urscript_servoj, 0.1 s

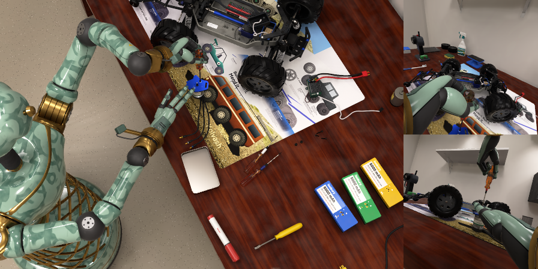R joints 88 -23 89 60 73 14 -130, 334 321 776, -21 70 -68, 58 65 49, 24, tips 46 87 63, 22 120 81, 4 128 87. L joints 164 58 48 97 -109 -98 143, 421 399 960, 79 10 -61, 24 -96 15, 0, tips 13 -35 103, 14 -42 104, 6 -39 51. Torso joints 421. Camera 682 -334 2443, -13 34 -93, 95 31 -2
servoj([1.5329, -0.3932, 1.5459, 1.0503, 1.2718, 0.2359, -2.2648]) # right
rq_move(179) # right
set_thumb([0.046, 0.087, 0.063]) # right
set_index([0.022, 0.120, 0.081]) # right
set_middle([0.004, 0.128, 0.087]) # right
servoj([2.8638, 1.0063, 0.8379, 1.6948, -1.8977, -1.7170, 2.4950]) # left
rq_move(255) # left
set_thumb([0.013, -0.035, 0.103]) # left
set_index([0.014, -0.042, 0.104]) # left
set_middle([0.006, -0.039, 0.051]) # left
set_torso([0.421])

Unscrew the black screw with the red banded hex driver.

servoj([1.5386, -0.3941, 1.5431, 1.0511, 1.2965, 0.2426, -2.2761]) # right
set_middle([0.002, 0.127, 0.086]) # right
servoj([2.8281, 1.1302, 0.9746, 1.7233, -1.9293, -1.6881, 2.3138]) # left
set_thumb([0.015, -0.057, 0.092]) # left
set_index([0.018, -0.026, 0.096]) # left
set_middle([0.005, -0.038, 0.053]) # left
set_torso([0.420])
